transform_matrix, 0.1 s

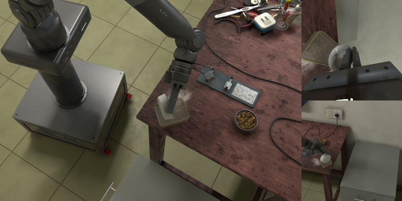R 623 -217 99, -1 -84 -54, 15 -54 83, 8. Camera 686 -593 928, -14 42 -90, 95 30 -1
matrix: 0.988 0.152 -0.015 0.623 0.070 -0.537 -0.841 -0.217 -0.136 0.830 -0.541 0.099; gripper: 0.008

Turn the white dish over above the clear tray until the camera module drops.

matrix: 0.960 0.272 -0.065 0.633 0.066 -0.444 -0.894 -0.210 -0.272 0.854 -0.444 0.095; gripper: 0.006
